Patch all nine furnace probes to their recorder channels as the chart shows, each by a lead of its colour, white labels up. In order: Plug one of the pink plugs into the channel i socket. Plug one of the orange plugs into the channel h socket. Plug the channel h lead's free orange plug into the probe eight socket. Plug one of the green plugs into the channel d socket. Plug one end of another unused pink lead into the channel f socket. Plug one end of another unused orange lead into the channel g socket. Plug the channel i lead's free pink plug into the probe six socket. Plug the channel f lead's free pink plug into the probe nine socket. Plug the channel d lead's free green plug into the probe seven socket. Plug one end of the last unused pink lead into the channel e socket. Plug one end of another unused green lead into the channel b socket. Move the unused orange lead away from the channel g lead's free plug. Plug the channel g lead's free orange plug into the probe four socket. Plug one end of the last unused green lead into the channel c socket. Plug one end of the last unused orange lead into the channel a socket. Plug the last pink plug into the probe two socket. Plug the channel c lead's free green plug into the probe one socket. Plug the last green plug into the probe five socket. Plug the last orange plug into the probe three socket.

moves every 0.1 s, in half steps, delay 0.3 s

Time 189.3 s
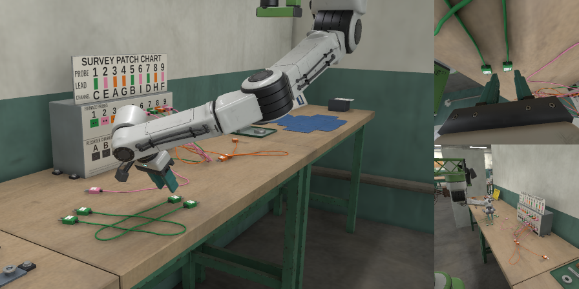C514 R473599528533582547418500558034e531530483

R511538519500518500500
R506532510500510500500
R502524506
R501514502
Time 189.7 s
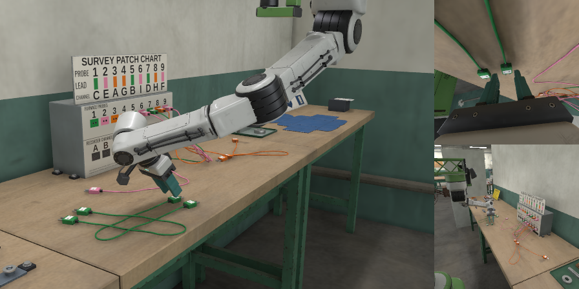C514 R476606533540582541428500570034e528533487

hold
hold
R500498500500500500466
hold
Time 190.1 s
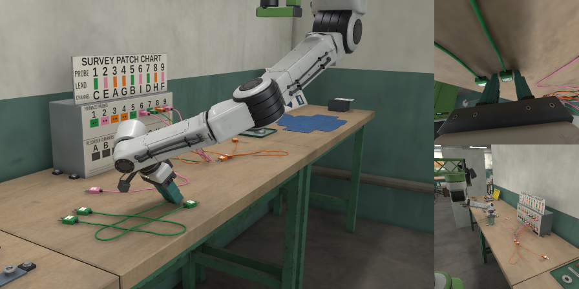C514 R476610534541582541429500571034e527535489

hold
hold
hold
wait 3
R500470500500498500500e505478485
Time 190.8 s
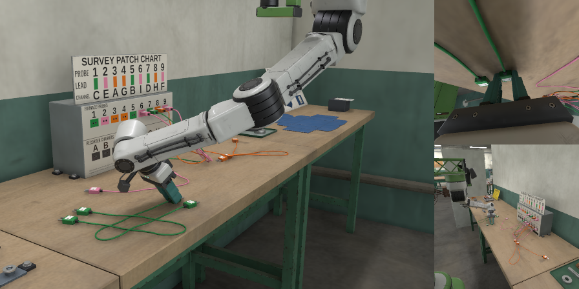C514 R476609534541582541429500571024e527535489

R500436500500492500500
R497406500500474500500
R495390504500458500500e545464448
R489380512500444500500e549460447
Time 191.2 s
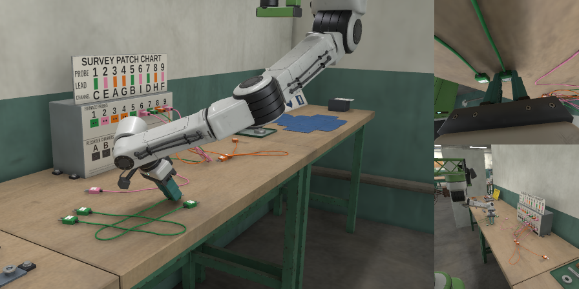C514 R476605534540582541429500570024e527533488

R480380523502436499500e547462454
R463398546503430500500e528472471
R447420567503428500500e508480488
R433454587502426499500e484488506
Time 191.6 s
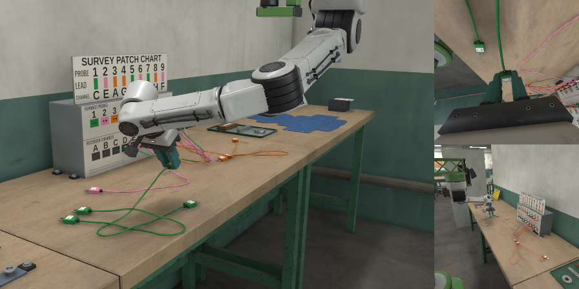C514 R473579536521582553407500537024e538523475

R427482596502424499500e468490518
R425498597500426500500e456488525
R425502594501428502500e442478534
R426506591501430502500e430462542
